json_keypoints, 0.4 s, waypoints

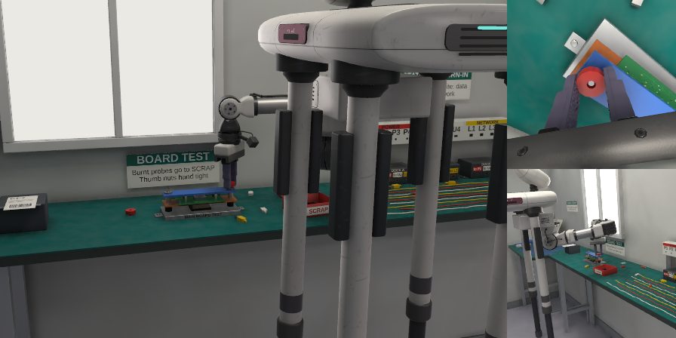R 641 156 85, 0 -1 -100, -76 65 -1, 27. Base. Camera -934 565 520, 93 -28 -23, -29 -96 1
{"arm": {"points": [640.7, 156.3, 204.8, 658.9, 140.5, 84.9, 623.2, 170.8, 84.7]}, "base": [0.0, 0.0, 0.000]}

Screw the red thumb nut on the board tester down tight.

{"arm": {"points": [638.9, 156.2, 204.8, 638.5, 145.1, 84.9, 640.7, 165.0, 84.7]}}
